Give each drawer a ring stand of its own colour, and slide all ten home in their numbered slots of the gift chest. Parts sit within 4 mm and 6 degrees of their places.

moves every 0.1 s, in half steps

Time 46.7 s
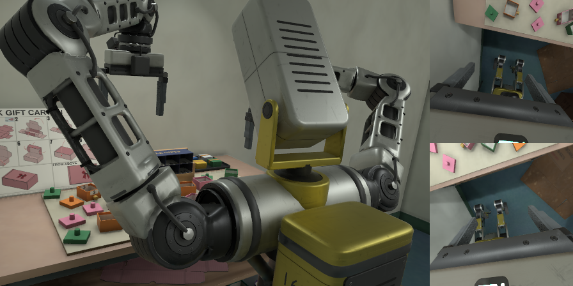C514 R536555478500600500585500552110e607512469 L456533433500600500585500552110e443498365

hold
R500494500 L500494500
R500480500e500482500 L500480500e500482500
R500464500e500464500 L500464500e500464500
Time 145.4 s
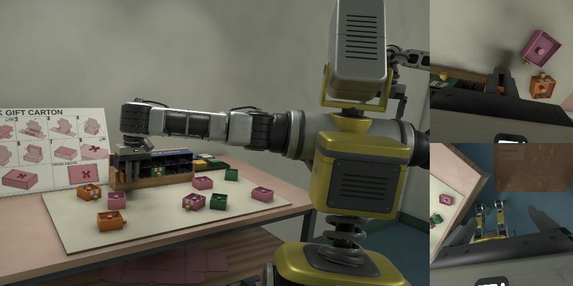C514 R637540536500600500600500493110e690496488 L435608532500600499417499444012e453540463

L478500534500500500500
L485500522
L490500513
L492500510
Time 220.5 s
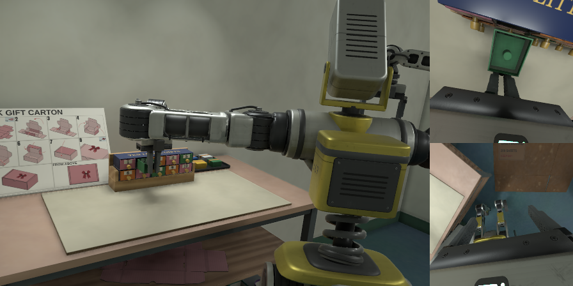C514 R637540536500600500600500493110e690496488 L453598532500600500583500556012e453541460

L498500506
L494500509
L494500510
L494500510
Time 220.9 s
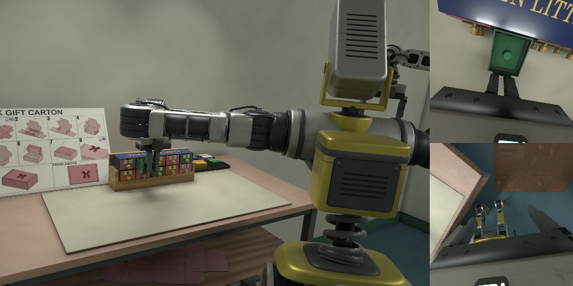C514 R637540536500600500600500493110e690496488 L452598534500600500583500556012e453541462

L494500510
L494500509
L496500505
hold
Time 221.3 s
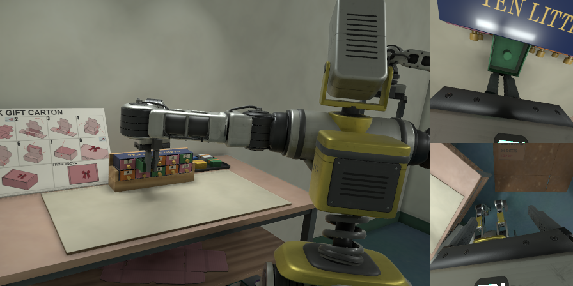C514 R637540536500600500600500493110e690496488 L451598536500600500583500556012e453541463

hold
L492500514
L482500529
L473500541
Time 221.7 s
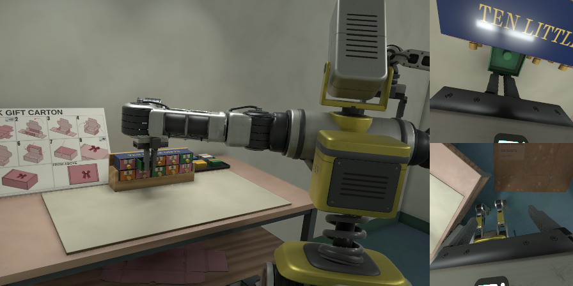C514 R637540536500600500600500493110e690496488 L448598540500600500583500556012e453541467

L471500542
L477500532
L486500520
L490500513
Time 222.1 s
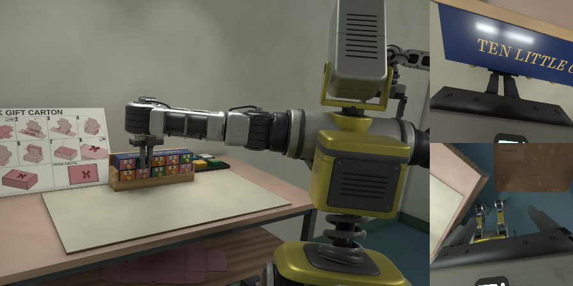C514 R637540536500600500600500493110e690496488 L444598546500600500583500556012e453541474

L494500510
L496500505
L497500501500500500513
L499500502
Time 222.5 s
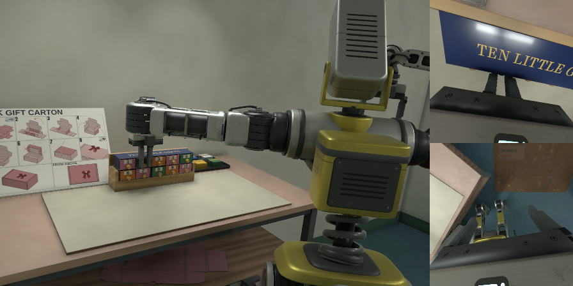C514 R637540536500600500600500493110e691496488 L443598547500600500583500556025e453542475

hold
hold
hold
hold
L507500488
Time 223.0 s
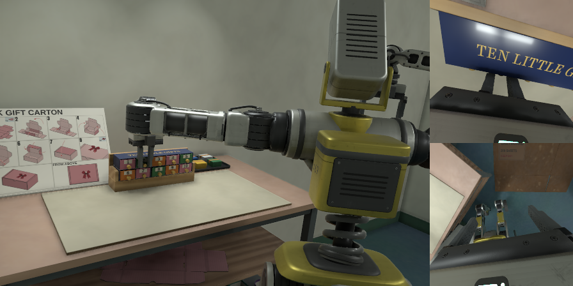C514 R637540536500600500600500493110e690496488 L443598547500600500583500556025e453542476

L514500475
L514504471
L507510471
L486524464
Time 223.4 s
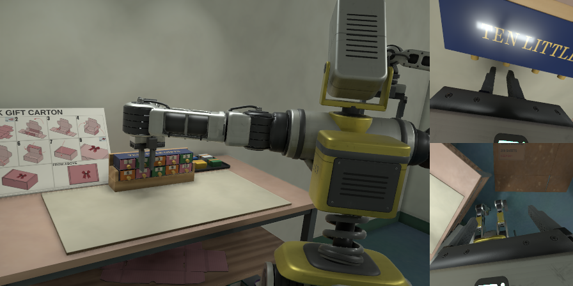C514 R637540536500600500600500493110e690496488 L445600540500600500583500556025e453541470

L464536460500500500475
L449540465
L449534478
L461520495
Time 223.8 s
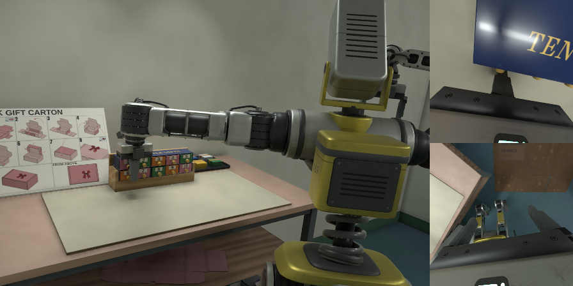C514 R637540536500600500600500493110e690496488 L435608534500600500583500556000e453541465

L477510508
L488502515
L493500512
hold
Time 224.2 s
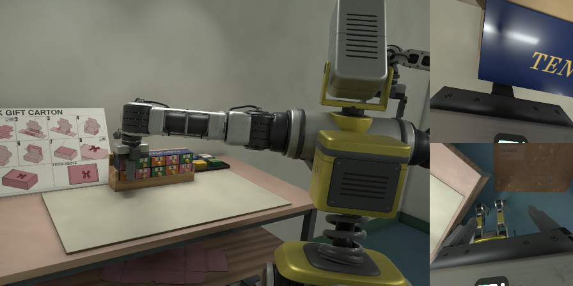C514 R637540536500600500600500493110e690496488 L433608536500600500583500556000e453541468

L499500502
L504500495
L514500491
L540500503
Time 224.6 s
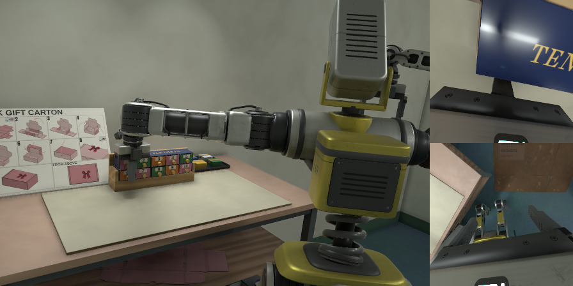C514 R637540536500600500600500493110e690496488 L435608535500600500583500556000e453541467

L566500524
L578500541
L575500549
L572500552
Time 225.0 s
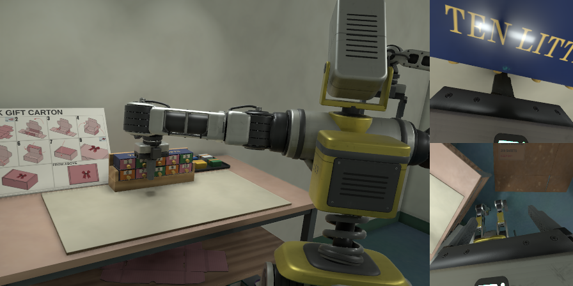C514 R637540536500600500600500493110e690496488 L451608544500600500583500556000e453541472

L564500551
L539500539
L509500525
L494500515
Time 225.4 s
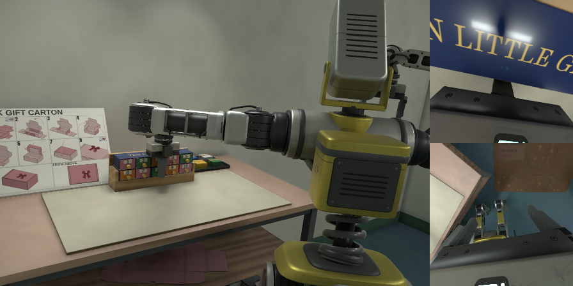C514 R637540536500600500600500493110e690496488 L457608552500600500583500556000e454543480

L494500510
L497500507
L499500504
L503500497
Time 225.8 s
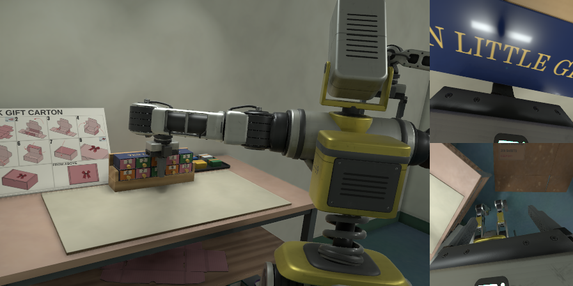C514 R637540536500600500600500493110e690496488 L457608552500600500583500556000e454543481

L513500490
L531500497
L550500515
L557500531e506500539
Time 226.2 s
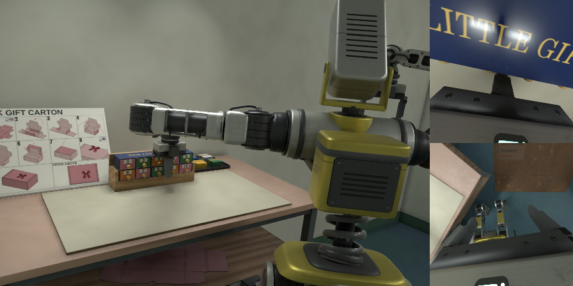C514 R637540536500600500600500493110e690496488 L465608554500600500583500556000e454543482

L548500536e508500544
L526500532e508500535
L506500524e506500524
L496500516
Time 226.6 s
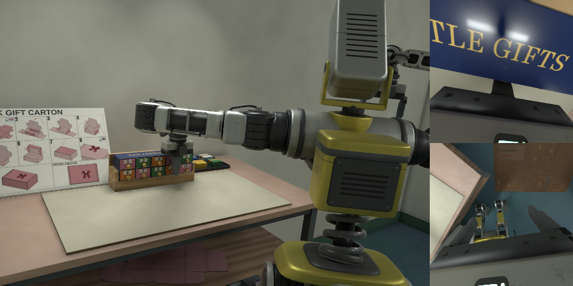C514 R637540536500600500600500493110e691496488 L469608560500600500583500556000e456543490

L494500510
hold
hold
L501500496
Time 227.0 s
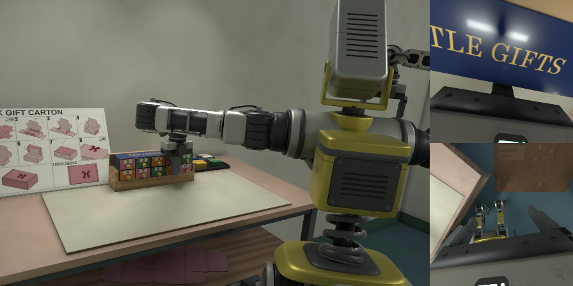C514 R637540536500600500600500493110e691496488 L469608560500600500583500556000e456543490

L510500491
L532500500
L552500516
L557500531
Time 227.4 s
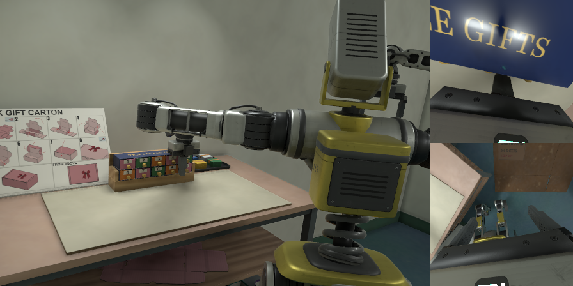C514 R637540536500600500600500493110e691496488 L477608562500600500583500556000e457543492

L548500536
L526500532
L506500522
L494500515
